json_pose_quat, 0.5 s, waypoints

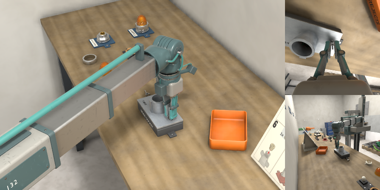R 471 -690 66, 0 0 -100, -95 -32 0, 9. Base. Camera -614 -218 971, 77 -27 -57, -38 -92 -7
{"arm": {"position": [0.471, -0.690, 0.066], "rotation": [0.000, 0.813, -0.582, 0.000], "gripper": 0.009}, "base": [0.000, 0.000, 0.000]}

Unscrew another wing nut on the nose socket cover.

{"arm": {"position": [0.471, -0.690, 0.078], "rotation": [0.000, 0.577, -0.817, 0.000], "gripper": 0.020}}
